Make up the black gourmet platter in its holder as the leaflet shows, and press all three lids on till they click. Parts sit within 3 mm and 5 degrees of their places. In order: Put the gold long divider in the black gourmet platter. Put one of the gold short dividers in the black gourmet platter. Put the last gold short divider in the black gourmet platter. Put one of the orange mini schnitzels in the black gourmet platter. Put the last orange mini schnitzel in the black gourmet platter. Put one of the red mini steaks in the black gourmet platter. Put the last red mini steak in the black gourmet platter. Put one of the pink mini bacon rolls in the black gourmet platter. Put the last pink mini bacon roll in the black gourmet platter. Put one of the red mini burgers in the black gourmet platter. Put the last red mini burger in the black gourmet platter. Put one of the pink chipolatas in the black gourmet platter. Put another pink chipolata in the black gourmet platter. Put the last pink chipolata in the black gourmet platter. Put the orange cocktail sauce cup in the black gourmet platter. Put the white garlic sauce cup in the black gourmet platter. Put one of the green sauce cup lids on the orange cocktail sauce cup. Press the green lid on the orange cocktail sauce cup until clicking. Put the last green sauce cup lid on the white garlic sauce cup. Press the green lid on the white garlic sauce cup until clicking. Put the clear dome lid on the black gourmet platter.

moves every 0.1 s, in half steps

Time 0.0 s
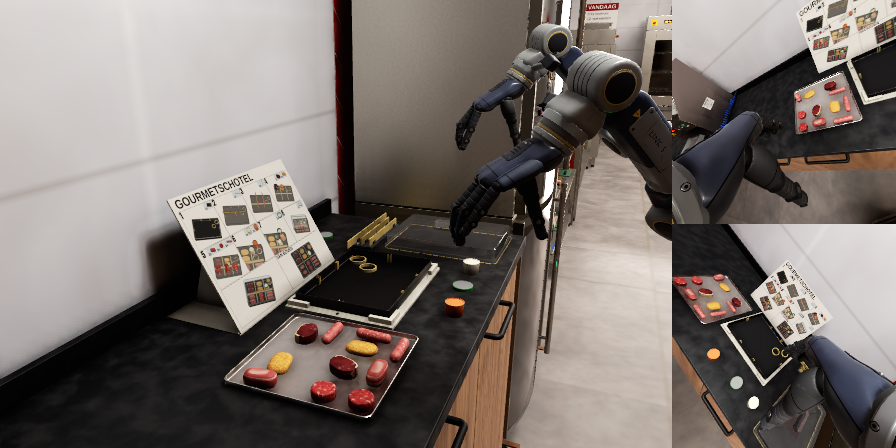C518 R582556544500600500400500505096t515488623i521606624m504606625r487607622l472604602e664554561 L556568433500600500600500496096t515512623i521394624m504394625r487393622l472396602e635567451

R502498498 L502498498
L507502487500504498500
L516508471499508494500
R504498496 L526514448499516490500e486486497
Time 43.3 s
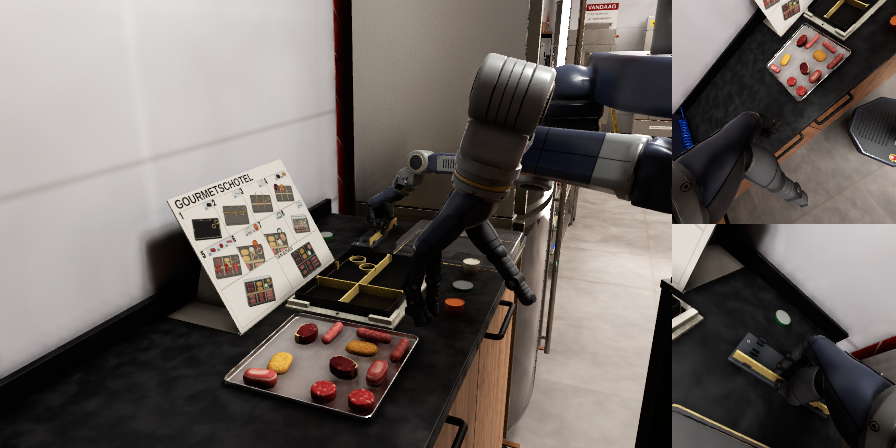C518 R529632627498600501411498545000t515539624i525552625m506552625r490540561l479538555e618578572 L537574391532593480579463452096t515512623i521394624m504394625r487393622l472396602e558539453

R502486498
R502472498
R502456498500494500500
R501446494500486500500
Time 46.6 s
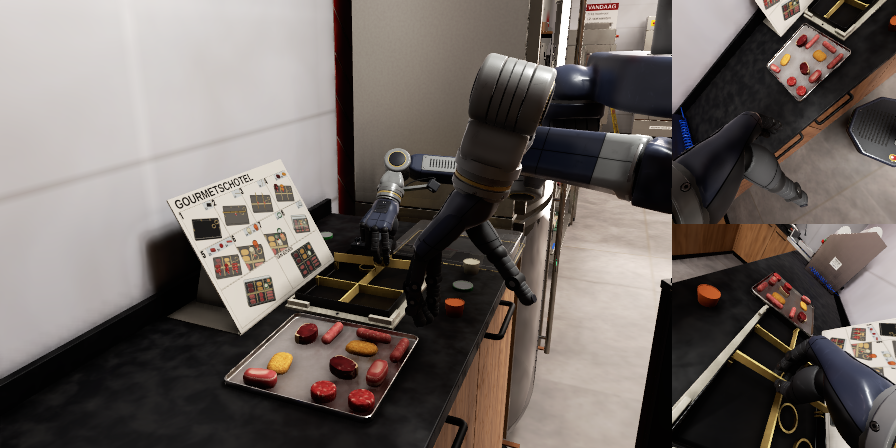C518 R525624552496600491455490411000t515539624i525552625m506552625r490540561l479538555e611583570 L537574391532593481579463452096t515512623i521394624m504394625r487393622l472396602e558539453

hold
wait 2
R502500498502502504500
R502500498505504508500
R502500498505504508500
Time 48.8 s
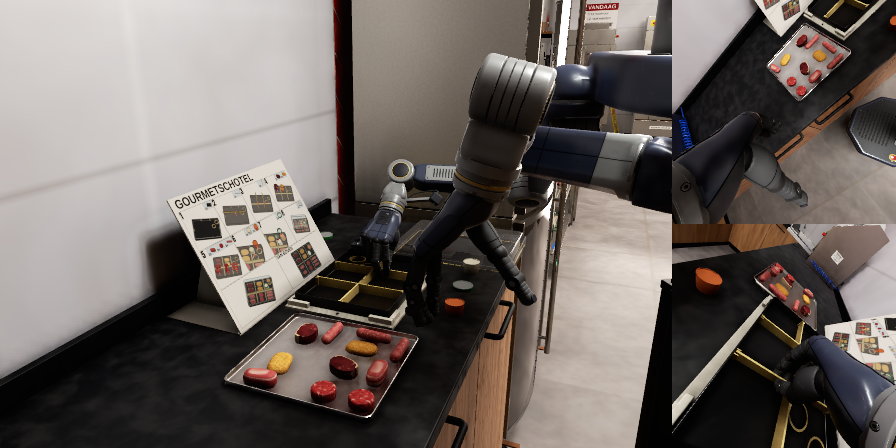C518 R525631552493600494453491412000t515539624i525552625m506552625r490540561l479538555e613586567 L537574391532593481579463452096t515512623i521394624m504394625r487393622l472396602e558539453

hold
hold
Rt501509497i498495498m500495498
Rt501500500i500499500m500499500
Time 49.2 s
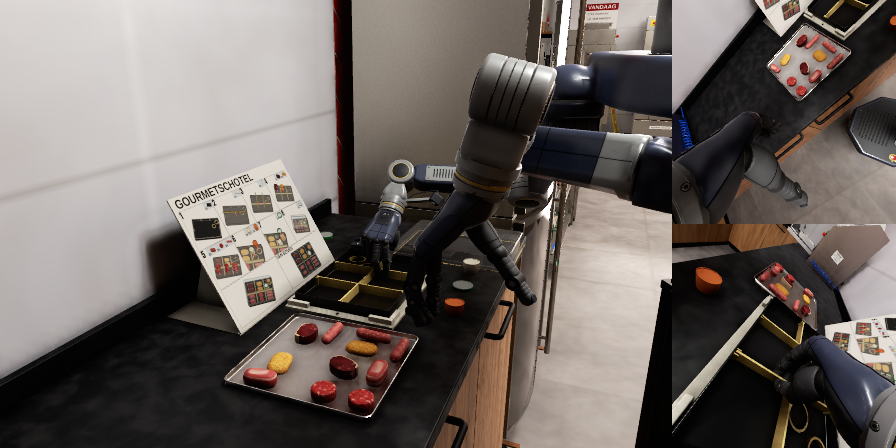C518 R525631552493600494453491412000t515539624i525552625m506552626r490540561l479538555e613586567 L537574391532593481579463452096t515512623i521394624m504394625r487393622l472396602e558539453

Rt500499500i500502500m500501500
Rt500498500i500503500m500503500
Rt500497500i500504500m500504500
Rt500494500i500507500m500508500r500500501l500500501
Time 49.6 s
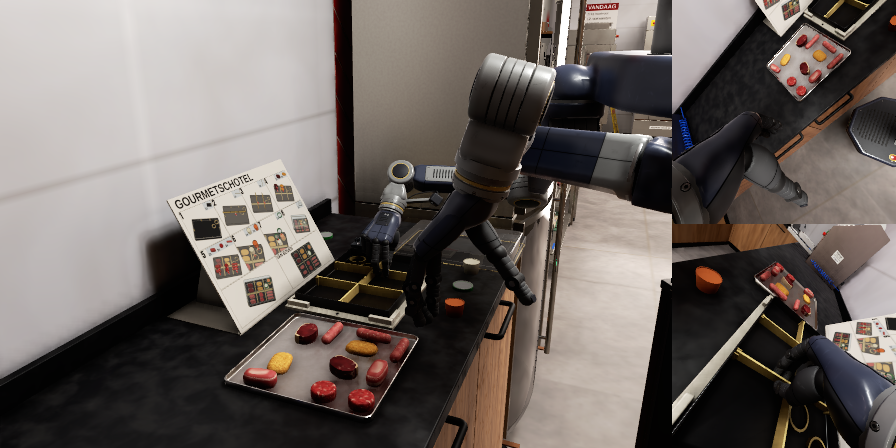C518 R525631552493600494453491412006t515535624i525556625m506556626r490540561l479538555e613586567 L537574391532593480579463452096t515512623i521394624m504394625r487393622l472396602e558539453

Rt500496500m500506500r500500502l500500503
Rt500498500i499504500
Ri499502500r500500502l500501503
Rr500500502l500500501
Rr500500502l500500501
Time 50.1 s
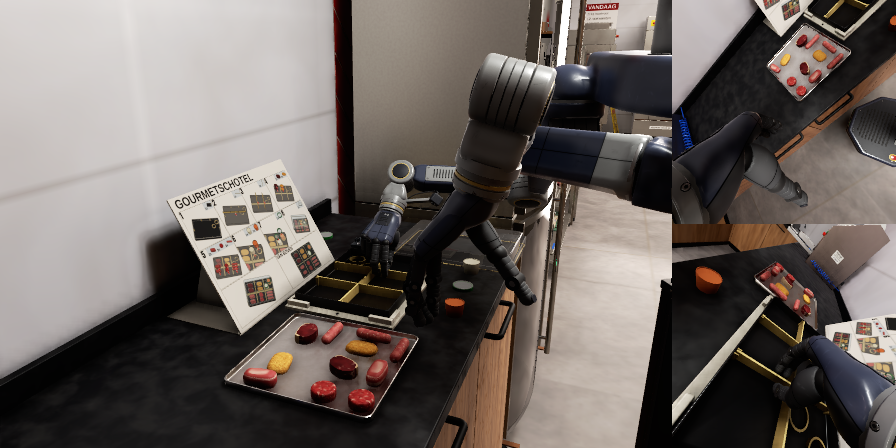C518 R525631552493600494453491412014t515532624i524561625m506561626r490540565l479538559e613586567 L537574391532593481579463452096t515512623i521394624m504394625r487393622l472396602e558539453

Rr500500502l500500501
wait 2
R502488498
R502478498
R502472498
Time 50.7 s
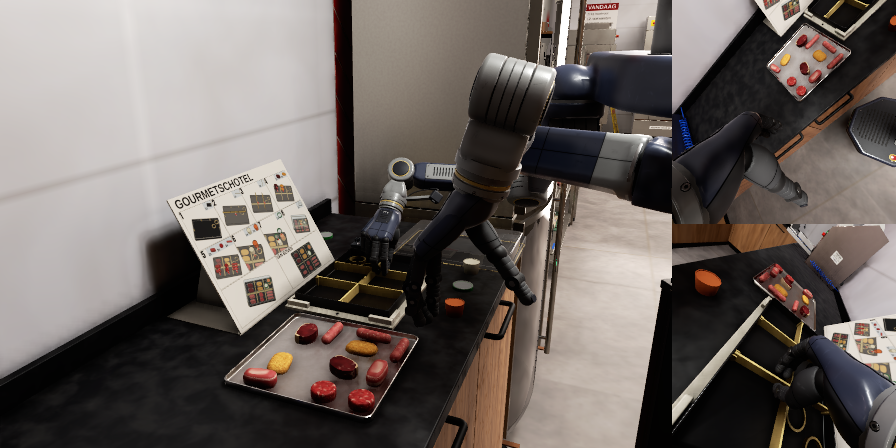C518 R525630552493600494453491412014t515532624i524561625m506561626r490540566l478539559e613586568 L537574391532593480579463452096t515512623i521394624m504394625r487393622l472396602e558539453

R502468498
R502474498
R502480498
hold
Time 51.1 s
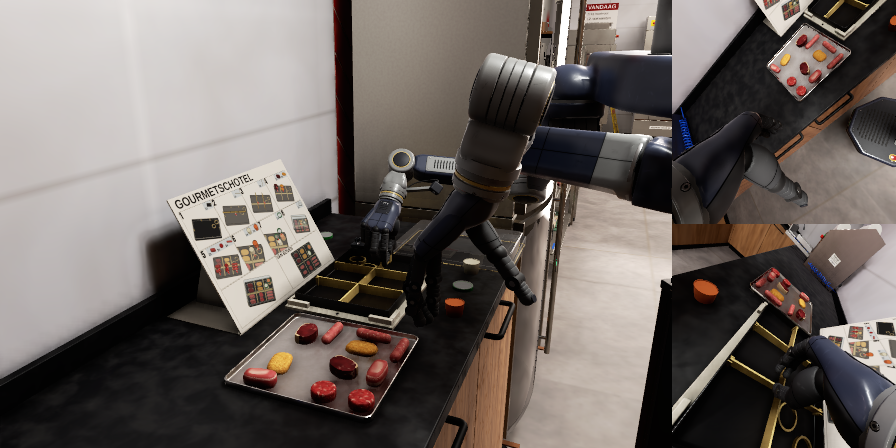C518 R525624552493600494453491412014t515532624i524561625m506561626r490540566l478539559e613584569 L537574391532593480579463452096t515512623i521394624m504394625r487393622l472396602e558539453

hold
hold
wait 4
Rt500499501i500503501m500500499
Rt499490502i499513503m499492493
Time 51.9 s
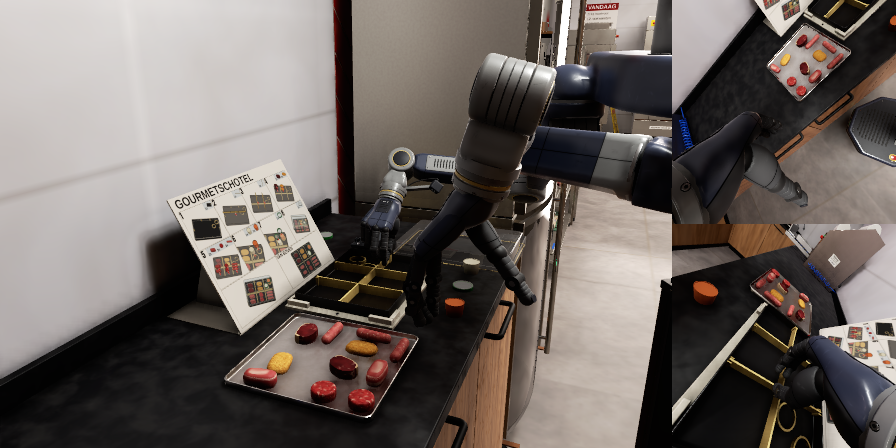C518 R525624552493600494453491412014t515532624i524561625m506561626r490540566l478539559e613584569 L537574391532593480579463452096t515512623i521394624m504394625r487393622l472396602e558539453

Rt499474502i498529502m499482476
Rt500463500i495536499m500483461
Rt501467497i493530496m501493462
Rt501480496i494516496m501499478
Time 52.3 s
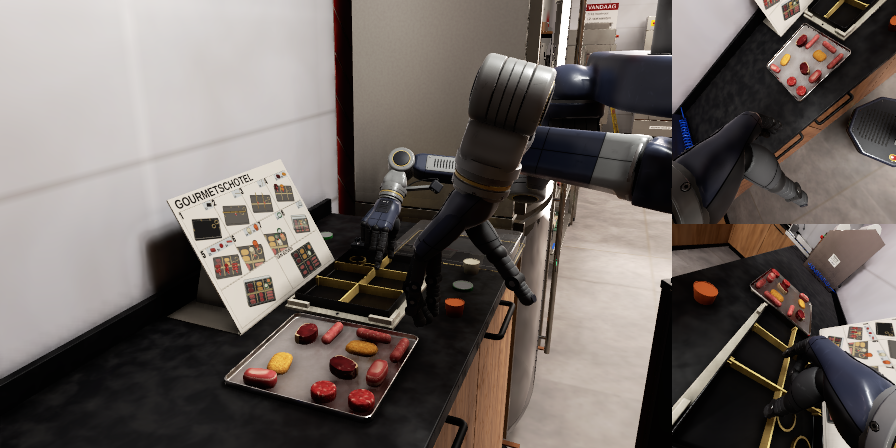C518 R525624552493600494453491412060t515496625i519600626m506542585r490540566l478539559e613584569 L537574391532593480579463452096t515512623i521394624m504394625r487393622l472396602e558539453

hold
Rm500500495
hold
R502500496500502500500t500509501i499496501
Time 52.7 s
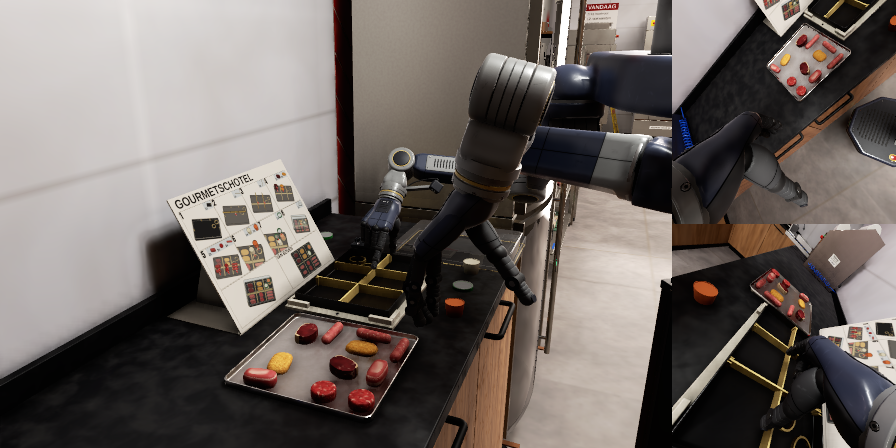C518 R525624552493600494453491412071t515488623i516605624m506543575r490540566l478539559e613584569 L537574391532593480579463452096t515512623i521394624m504394625r487393622l472396602e558539453

R498498482500510500500t500516501i499488501e506500499
R497498464500520500500t500516498i500488501
R493498440502534498500t500509497i500491498
R487500421504546496500t500504497i500496497
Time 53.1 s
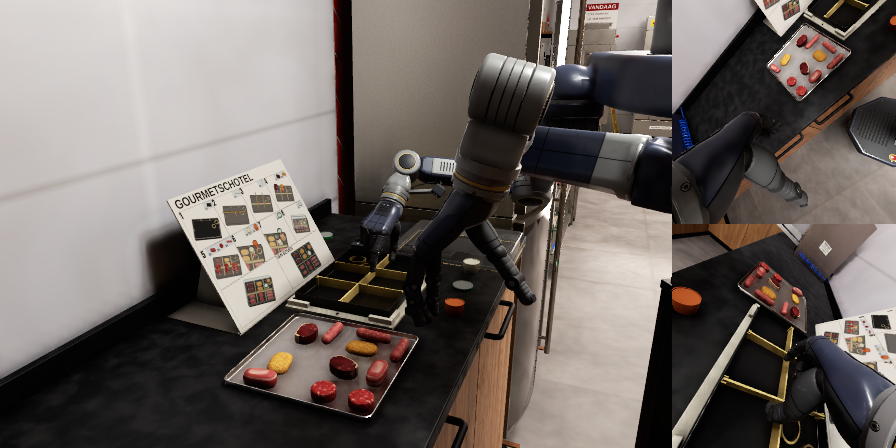C518 R524624547493600495443492418048t515505623i515591626m506543574r490540566l478539559e616586567 L537574391532593480579463452096t515512623i521394624m504394625r487393622l472396602e558539453

R484498409502552498500t500502498i500501500r500500499
R484498405502556498500t500500498i500500499r500501500
R484498403502556498500t500500501i500497498r500501500
R484498403500556498500i500496497m500500499r500500499l500501499
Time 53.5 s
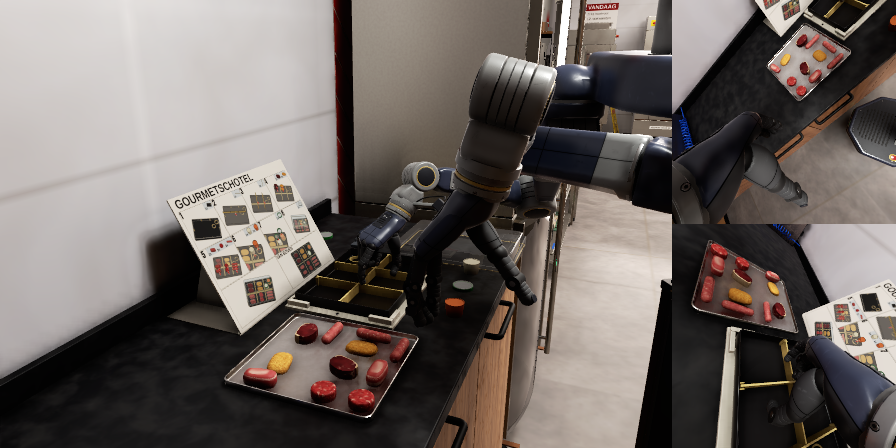C518 R520624524495600500413496451044t515507620i515588623m506543574r490541566l478539559e615593562 L537574391532593481579463452096t515512623i521394624m504394625r487393622l472396602e558539453

R482498405500556498500t500501499i500499500m500501500r500499500l500501500
R482498405500558498500t501500498i500500498
R484498409500556498500t499500498m500500501r500500501
R484498413500554498500
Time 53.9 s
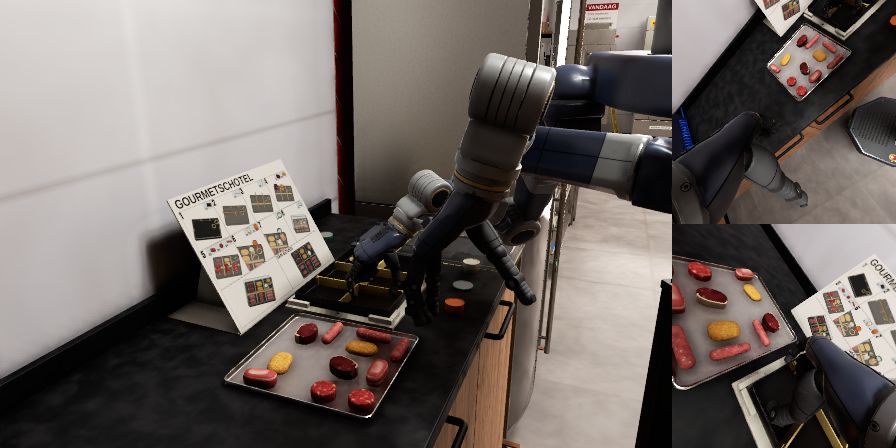C518 R515624503497600501400497492043t516507619i515586621m506544574r490540566l478540559e600604550 L537574391532593480579463452096t515512623i521394624m504394625r487393622l472396602e559539453

R485500419500550498500e400520440
R485500423500548498500e395500449
R486498429500544500500e401492442
R488498433500538500500
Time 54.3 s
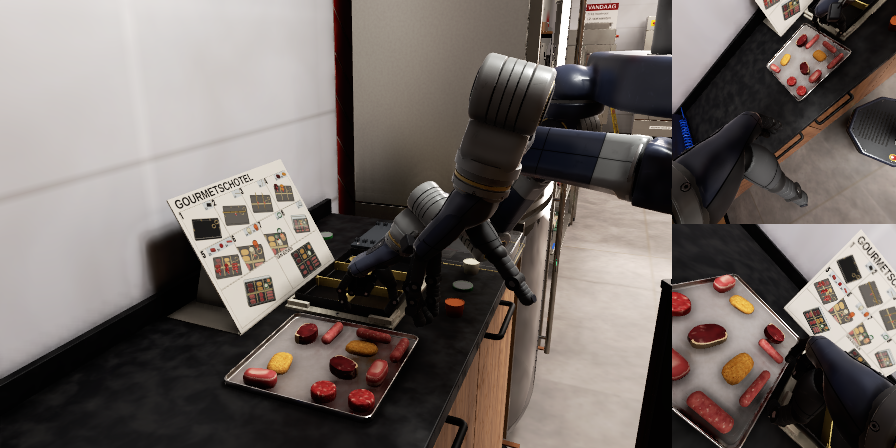C518 R512624486499600501404499528043t515507619i515586620m506543575r490540566l478540559e578606537 L537574391532593480579463452096t515512623i521394624m504394625r487393622l472396602e559539453

R493500446500530498500
R497500462500520498500
R500498478498512500500
hold
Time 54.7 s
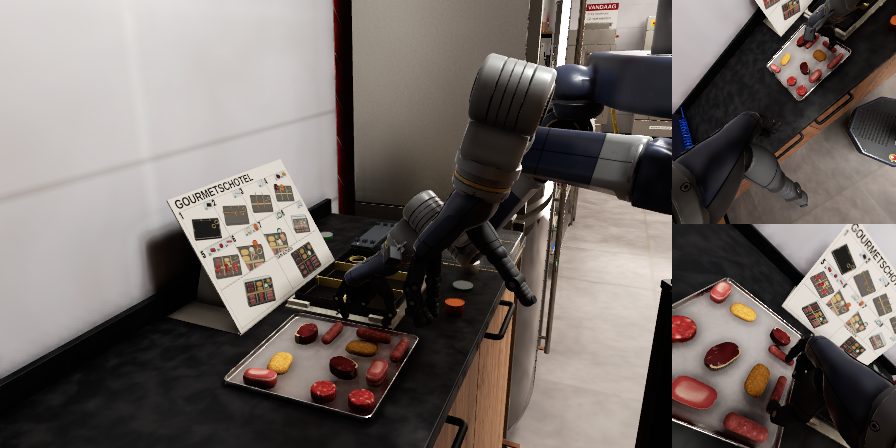C518 R510624478501600501410500544043t515507619i515586620m506543575r490540566l478540559e568605528 L537574391532593481579463452096t515512623i521394624m504394625r487393622l472396602e559539453

hold
hold
hold
hold
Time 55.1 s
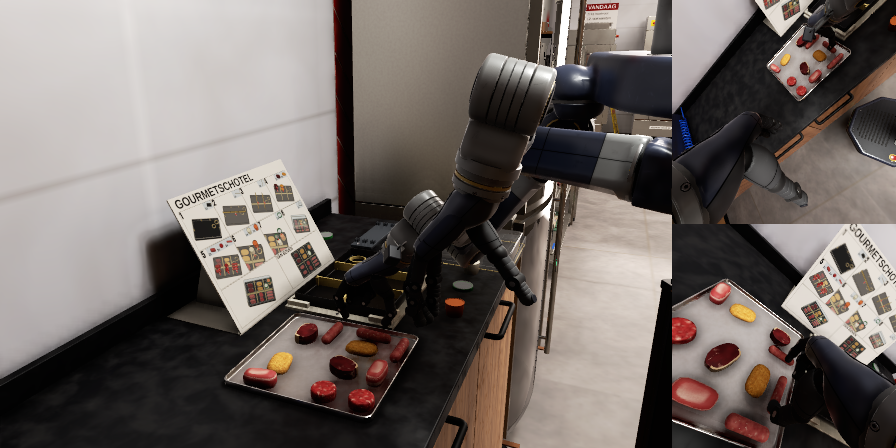C518 R510624478500600500411500545043t515507619i515586620m506543575r490540566l478540559e568605528 L537574391532593481579463452096t515512623i521394624m504394625r487393622l472396602e559539453

R497514490502502500500
R492528481502504500500
R492534479500504502500
R494536482500504502500
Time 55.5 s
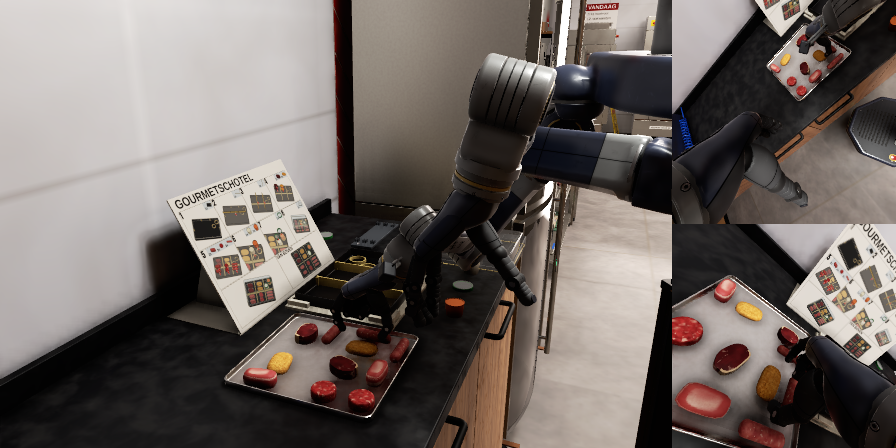C518 R508630474500600501412500547043t515507619i515586620m506543575r490540566l478540559e568606526 L537574391532593481579463452096t515512623i521394624m504394625r487393622l472396602e559539453

R499534488
R502528496e506504501
R502520500e506502503
R502514500498502500500e506502501
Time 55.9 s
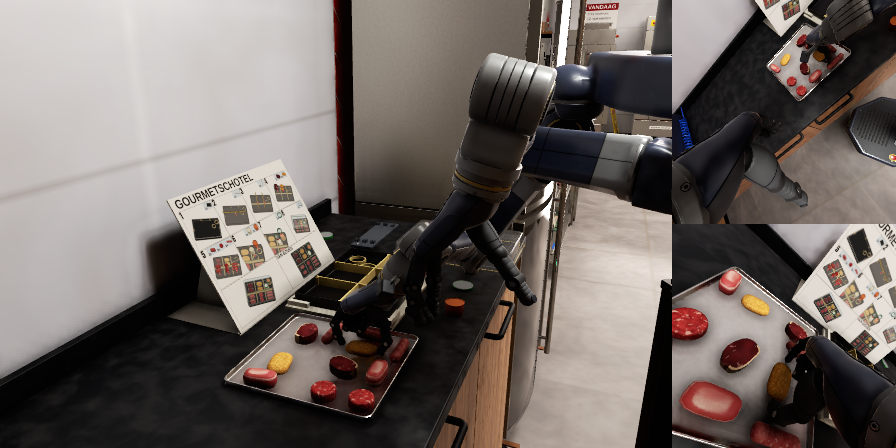C518 R508636473500600501412499548043t514507619i515586620m506543575r490540566l478540559e569607525 L537574391532593481579463452096t515512623i521394624m504394625r487393622l472396602e559539453

hold
Rt501500500
hold
hold
R502510500t501504494i500495492
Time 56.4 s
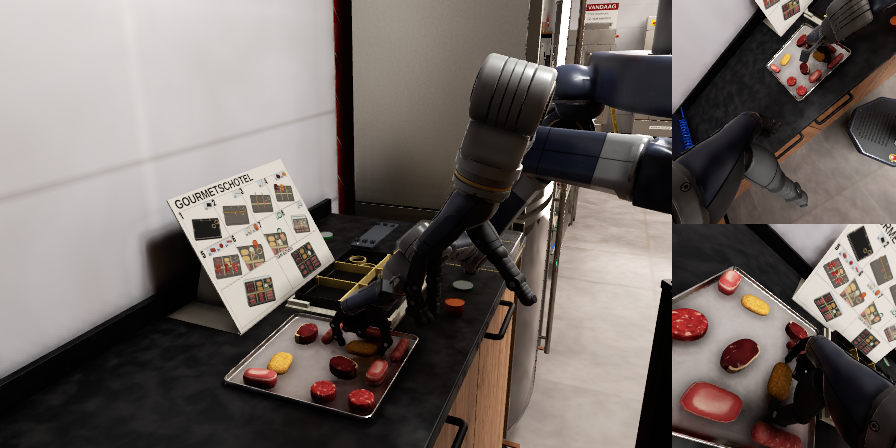C518 R508636473500600500412500548043t514507619i515586620m506543575r490540566l478540559e570607525 L537574391532593481579463452096t515512623i521394624m504394625r487393622l472396602e559539453

R502514500t501505492
R502516502t501505492i500496492
R502514500t502505493i501496494
R502510500t502505496i501495496
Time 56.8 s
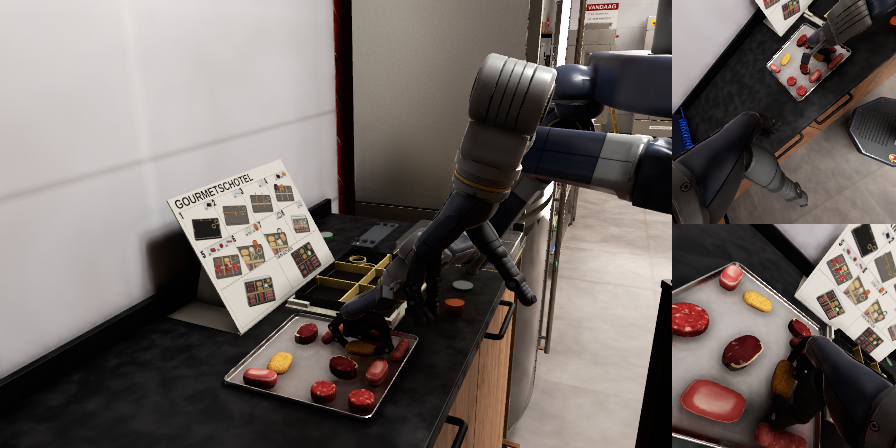C518 R508638473500600500412500548034t515513609i515581610m506543575r490540566l478540559e571608525 L537574391532593481579463452096t515512623i521394624m504394625r487393622l472396602e559539453

R502508500t500501502i500498501
Rt499502503i500496502m500500497r500500498l501500498
Rr500500497
R504496502t499504499i501494498m500500497r500500497l501500497
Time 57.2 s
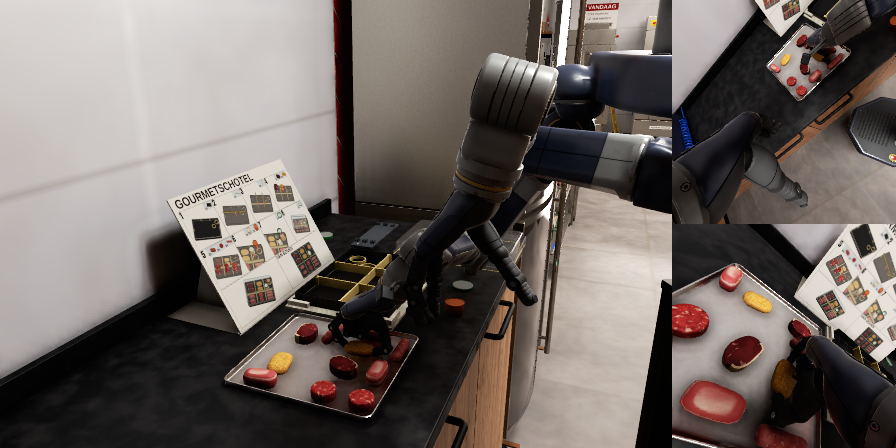C518 R508638473500600500412500548032t516515610i515580610m506543572r490540564l479540558e571608525 L538574391532593481579463452096t515512623i521394624m504394625r487393622l472396602e559539453

R504482502502498498500m500500497r500500497
R502458502500494500500m500500497r500500497l500500498
R503438506500488502500m500500497r500500497l500500498
R504436526500472500500e497484538
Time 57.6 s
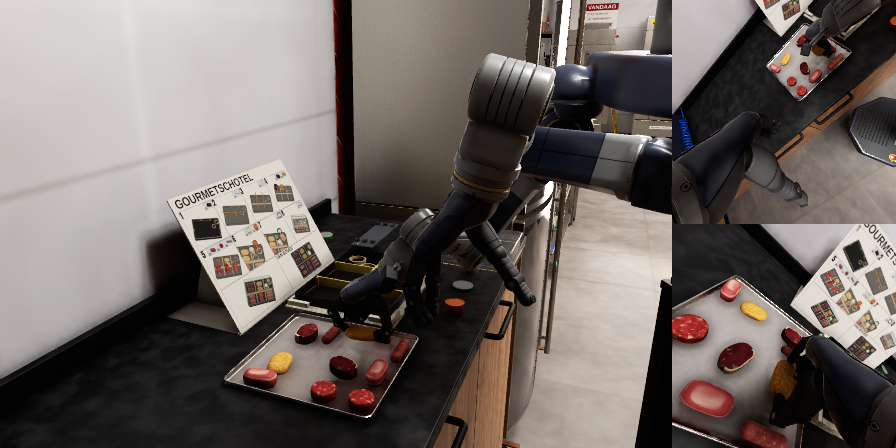C518 R508630474500600500410500544031t515515609i516578609m506544569r490540561l479540555e569606526 L537574391532593481579463452096t515512623i521394624m504394625r487393622l472396602e559539453

R502446552500460500500m500500497r500501498l500501498e521488562
R503470578500456500500e557498573
R502490596500456500500e583502573
R503498604500456500500t501504500m500501498r499501498l500501499e592496570
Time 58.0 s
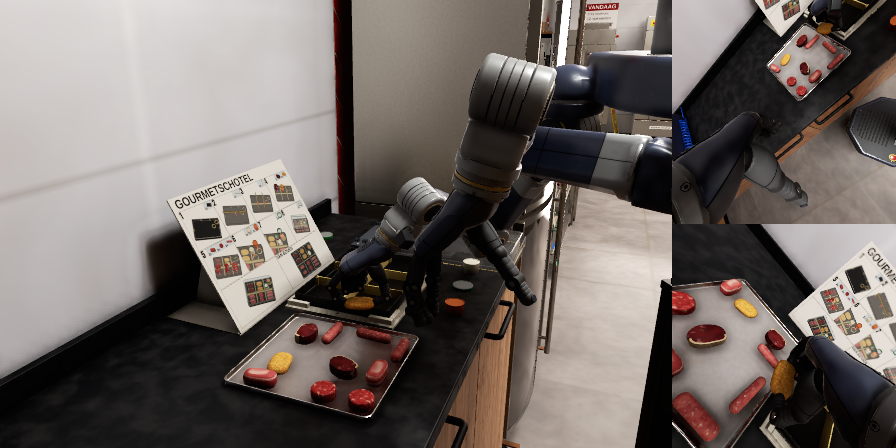C518 R508623490500600500401500513031t515515609i516578609m506544566r490541559l479541553e580605541 L537574391532593481579463452096t515512623i521394624m504394625r487393622l472396602e559539453

R503498608500454500500
R503498608500454500500
R503498608500454500500
R503498602500456500500
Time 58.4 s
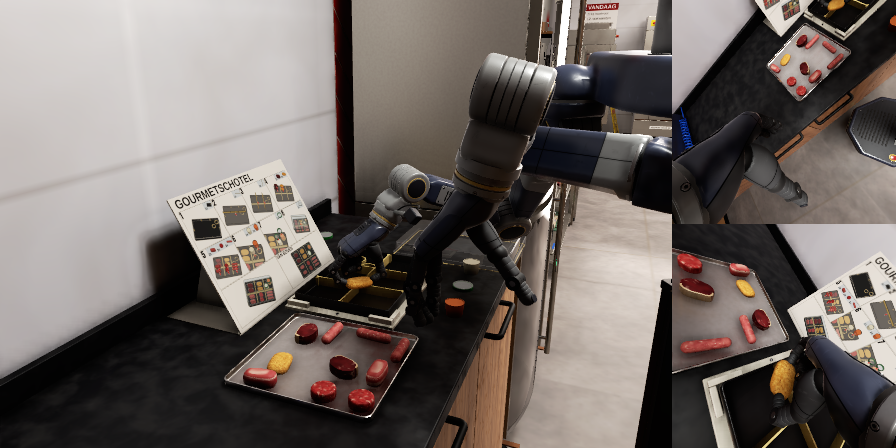C518 R509623517500600500403500474032t515515609i516578609m506545564r490542557l478542552e598601554 L537574391532593481579463452096t515512623i521394624m504394625r487393622l472396602e559539453

R502500594500460500500e532462545
R503508576500464500500e521468534
R503518556500468500500
R503526530500474500500
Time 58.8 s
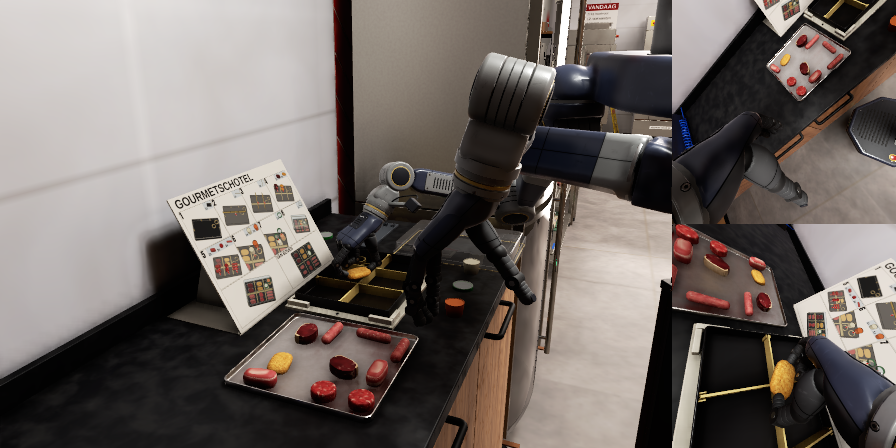C518 R509626532500600500412500452032t515515609i516578609m506545564r490542557l478542552e604594562 L537574391532593480579463452096t515512623i521394624m504394625r487393622l472396602e558539453

R503528510500484500500
R502520500502492500500
R504512498
R504506498
